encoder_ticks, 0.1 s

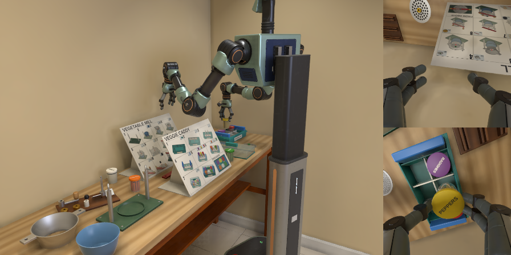R joints 30 -4 67 -4 -96 0, 581 -204 1007, 1 -1 -100, 100 3 1, 45, tips 0 -31 145, 12 32 146, -12 31 146. L joints 21 22 111 25 -112 -59, 538 325 1186, 31 -2 -95, -35 93 -13, 71, tips 0 44 145, 12 -44 147, -12 -44 147. Torso joints 942. Base. Camera -1008 1258 1520, 78 -57 -26, -59 -81 -3
2394,1999,2810,1998,951,2049,45,0,-31,145,12,32,146,-12,31,146,2292,2304,3309,2338,770,1373,71,0,44,145,12,-44,147,-12,-44,147,942,0,0,2048

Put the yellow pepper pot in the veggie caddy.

2396,2002,2742,2002,1018,2052,31,0,-1,134,12,7,140,-12,7,140,2291,2304,3309,2338,770,1373,72,0,45,145,12,-44,147,-12,-44,147,942,0,0,2048
